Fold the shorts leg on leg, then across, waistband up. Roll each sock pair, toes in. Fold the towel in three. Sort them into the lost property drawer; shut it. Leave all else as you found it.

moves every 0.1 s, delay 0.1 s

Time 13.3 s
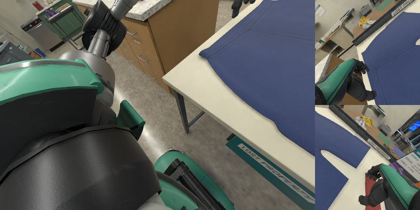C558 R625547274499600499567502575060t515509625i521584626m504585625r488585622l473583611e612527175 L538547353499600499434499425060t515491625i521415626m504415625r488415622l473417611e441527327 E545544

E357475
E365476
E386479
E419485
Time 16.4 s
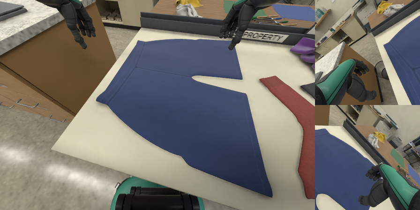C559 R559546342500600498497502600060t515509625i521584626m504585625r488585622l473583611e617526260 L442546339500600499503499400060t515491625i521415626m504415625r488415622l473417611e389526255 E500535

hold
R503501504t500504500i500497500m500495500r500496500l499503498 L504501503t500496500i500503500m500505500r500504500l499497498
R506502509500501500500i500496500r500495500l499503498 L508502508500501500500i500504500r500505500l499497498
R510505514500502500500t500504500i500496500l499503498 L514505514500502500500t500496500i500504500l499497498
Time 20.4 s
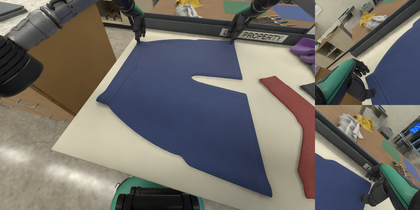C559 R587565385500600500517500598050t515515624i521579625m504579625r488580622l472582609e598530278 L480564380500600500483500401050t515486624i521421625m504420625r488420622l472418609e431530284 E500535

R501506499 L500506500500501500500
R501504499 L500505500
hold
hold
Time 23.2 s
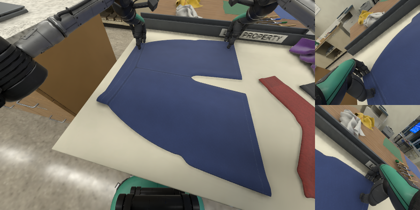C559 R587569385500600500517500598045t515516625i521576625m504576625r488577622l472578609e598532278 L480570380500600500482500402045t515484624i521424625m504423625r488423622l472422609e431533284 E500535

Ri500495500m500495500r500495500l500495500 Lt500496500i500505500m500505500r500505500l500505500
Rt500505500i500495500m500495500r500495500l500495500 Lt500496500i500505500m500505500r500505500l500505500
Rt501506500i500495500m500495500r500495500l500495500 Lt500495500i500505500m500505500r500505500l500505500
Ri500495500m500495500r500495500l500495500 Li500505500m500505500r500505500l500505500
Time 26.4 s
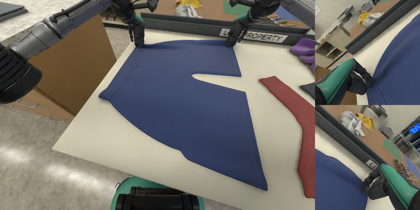C559 R587569383500600501517499598000t517534625i521548625m508549625r488547622l472549609e602533276 L479570377500600501482501402001t516467625i521451625m506451626r487453622l472451609e427534283 E500535

R500505497 L498505497
R500505497 L499505497
R500505496 L499505497
R500505496 L499505497
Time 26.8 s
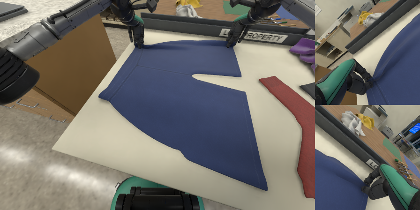C559 R587569382500600501517499598000t517534625i521548625m508549625r488547622l472549609e603533275 L479570376500600501482501402001t516467625i521450625m506451626r487453622l472451609e426534283 E500535

R500505496 L499505497
L499505497
hold
hold
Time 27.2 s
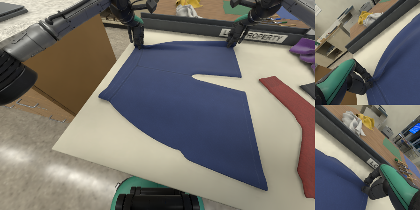C559 R586569381500600501517499598000t517534625i521548625m508549625r488547622l472549609e604533274 L479570375500600500482501402001t516467625i521450625m506450626r487453622l472451609e425534283 E500535

R501506500 L499505500
hold
hold
R501505499
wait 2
R501503500 L499503500
R501499500 L499500500
R500494499 L499497500
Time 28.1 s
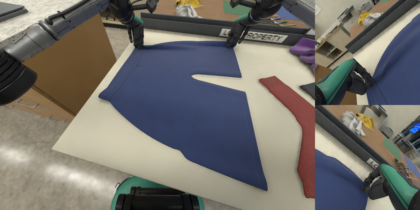C559 R586569381500600501517499598000t517534625i521548625m508549625r488547622l472549609e604533274 L479570375500600500482500402001t516467625i521450625m506450626r487453622l472451609e425534283 E500535

R500488499499500500500 L499493499
R500483498 L499489498500499501500
R500480497 L499487498
R500481497 L500487498
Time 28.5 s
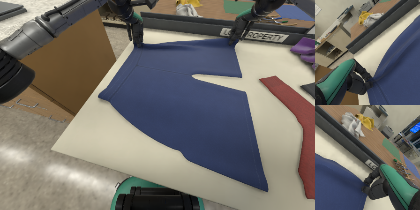C559 R586564380500600500517500598000t517534625i521548625m508549625r488547622l472549609e603530274 L479566374500600500483500401001t516467625i521450625m506451626r487453622l472451609e425532282 E500535

R499481497499500499500 L499489498
R498481496 L499490497
R498481495 L499490497
R499481493 L499490496
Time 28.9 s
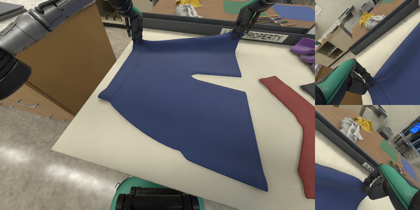C559 R586556378501600499517501598000t517534625i521548625m508549625r488547622l472549609e603528274 L479562373499600500483500401001t516467625i521450625m506450626r487453622l472451609e425530282 E500535

R499481493 L499490496
R498484493 L499492496
R498486493 L500494496
R498489494 L499496497499500500500
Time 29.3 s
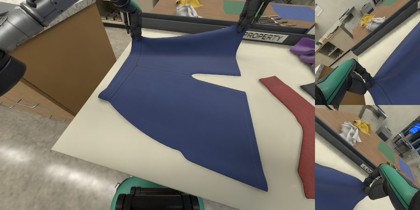C559 R586549376501600499518500598000t517534625i521548625m508549625r488547622l472549609e604526274 L478558372499600500483500401001t516467625i521450625m506450626r487453622l472451609e424529282 E500535

R499492496 L499497498
hold
hold
hold
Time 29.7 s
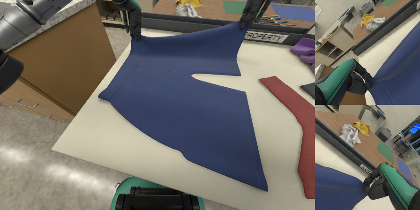C559 R585546374501600499518501598000t517534625i521548625m508549625r488547622l472549609e605525273 L478557371499600499483499401001t516467625i521450625m506451626r487453622l472451609e424529282 E500535

hold
L500499499
R500498499
R499495498 L500497499
R499490496 L499494498
R498484493501500501500 L499490496501501500500
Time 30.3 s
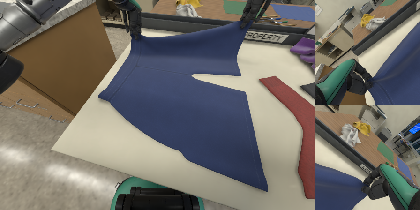C559 R585545374501600499517501598000t517534625i521548625m508549625r488547622l472549609e605524273 L478557371499600499483499401001t516467625i521450625m506450626r487453622l472451609e423529282 E500535

R498479490e505491495 L498488494
R497476487501501500500 L498486492
R497474486501501500500 L498485492501500499500
R495474485501500500500 L498485491501501499500
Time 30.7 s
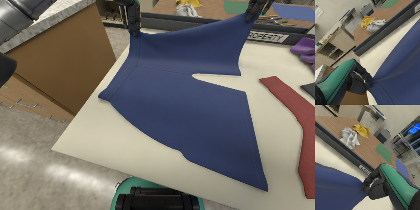C559 R584536370500600501518499598000t517534625i521548625m508549625r488547622l472549609e607521271 L478552369499600500482500402001t516467625i521450625m506450626r487453622l472451609e421527281 E500535

R496475484501500500500 L497486491501501500500
R495477482 L498487490501501500500
R495478481501501500500 L498487490e490494495
R495479481502501500500 L497488489502500499500
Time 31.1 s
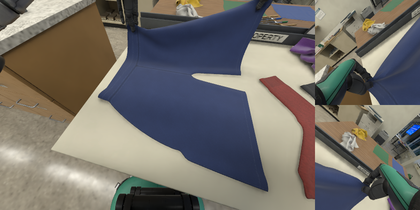C559 R582527363500600502518498598000t517534625i521548625m508549625r488547622l472549609e609519268 L477546365500600503481503402001t516467625i521450625m506450626r487453622l472451609e418525279 E500535

R495480480503500499500e509493489 L497489488503500499500
R494480478504500499500 L497489487504501499500
R494480476504500499500 L496489486504501499500
R494483475503500500500 L496491486504500499500
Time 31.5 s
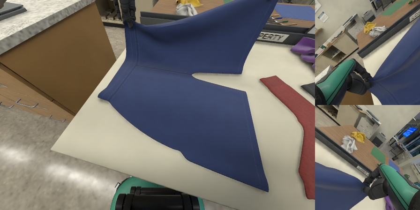C559 R580518354501600508519492598000t517534625i521548625m508549625r488547622l472549609e614517263 L476541360501600508480508402001t516466625i521450626m506450626r487453622l472451609e412525276 E500535

R493484474503500500500 L496492486503500499500
R493486474503500499500 L496493486503500499500
R493487473504500499500 L496493485503501499500
R493489473504500499500 L496494485504501499500
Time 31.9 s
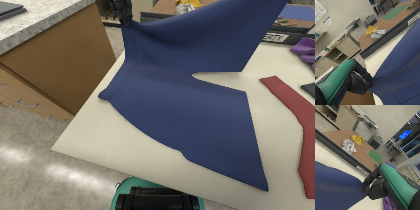C559 R578512344502599513519487597000t517534625i521548625m508549625r488547622l472549609e617516258 L474538355503599513481513403001t516466625i521450626m506450626r487453622l472451609e407525273 E500535

R493490473503500499500 L496495485504500499500
R493492473503501499500 L496495485504500499500
R493492473503501500500 L496496484503500499500
R493493472503500500500 L496496484503500499500
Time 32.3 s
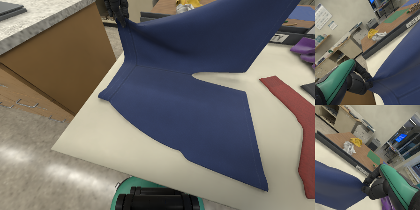C559 R575509333504598519520481596000t517534625i521548625m508549625r488547622l472549609e621517253 L473536349504598519480520404001t516466625i521450626m506450626r487453622l472451609e401526269 E500535

R493494472503500499500 L496497484503501500500
R493496474503500499500e508498487 L496497485503501500500
R494497478503500499500 L497498487503500499500
R496497483 L498499491502500499500
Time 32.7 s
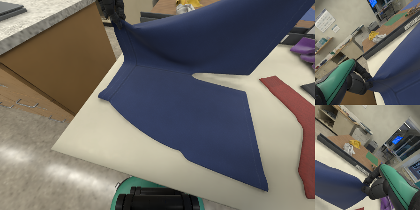C559 R573507323505597523520476595000t517534625i521548625m508549625r488547622l472549609e623517249 L472535343505597523480523405001t516466625i521450626m506450626r487453622l472451609e398527266 E500535

R497499488501500500500 L499500494
L499500497500500500500
hold
hold
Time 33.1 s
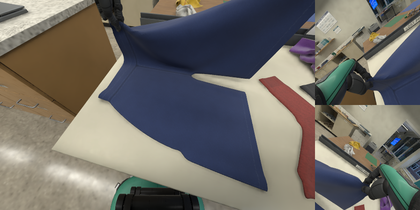C559 R572507318505597526520474594000t517534625i521548625m508549625r488547622l472549609e624517247 L471535341505597525480526405001t516466625i521450626m506450626r487453622l472451609e396528264 E500535

hold
hold
hold
hold
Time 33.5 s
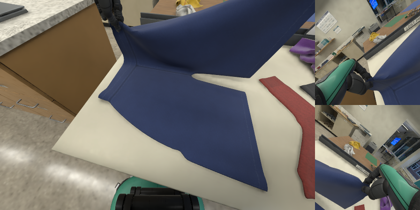C559 R572507318505597525520474594000t517534625i521548625m508549625r488547622l472549609e624517247 L471535341505597525480526405001t516466625i521450626m506450626r487453622l472451609e396528264 E500535

hold
hold
hold
hold
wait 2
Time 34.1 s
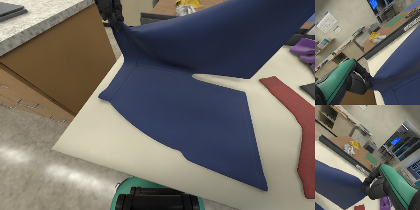C559 R572507318505597525520474595000t517534625i521548625m508549625r488547622l472549609e624517247 L471535341505597525480526405001t516466625i521450626m506450626r487453622l472451609e396528264 E500535

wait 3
R500500499 L500500500
Re501497496 L500501500e498495497
R500500500e502493493 Le498492495
Re503489490 Le498490493
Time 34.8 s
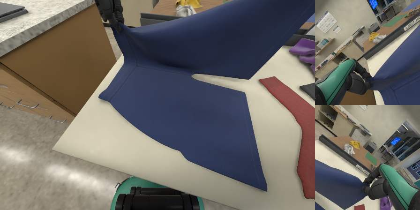C559 R572509319505597525520474594000t517534625i521548625m508549625r488547622l472549609e625517246 L471537341505597525480526405001t516466625i521450626m506450626r487453622l472451609e395527264 E500535

R500501499e503488488 L500500499e499488492
Re503486487 Le499486491
Re503483485 Le499484490
Re503481485 L499502500e499483490
